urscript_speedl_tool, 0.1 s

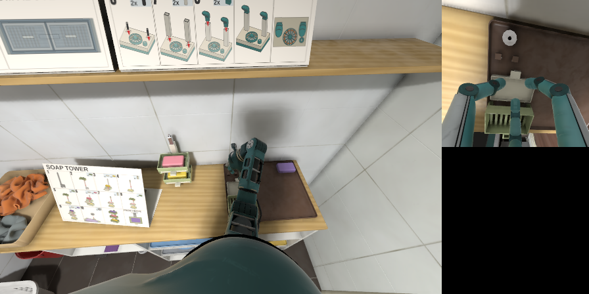R 90 712 443, 7 100 3, 95 -6 -30, 40, tips 0 -29 152, 24 14 152, -25 14 152. Base. Head 16 49. Camera 1603, 0 75 66, 100 0 0

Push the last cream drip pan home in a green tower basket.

speedl(in_tool([0.000, 0.019, 0.084, 0.07, -0.38, 0.50]), a=5)
rq_move(186)
set_thumb([0.000, 0.000, 0.000])
set_index([0.000, 0.000, 0.000])
set_middle([0.000, 0.000, 0.000])
set_base([0.000, 0.000, 0.00])
set_head([0.00, 0.00])
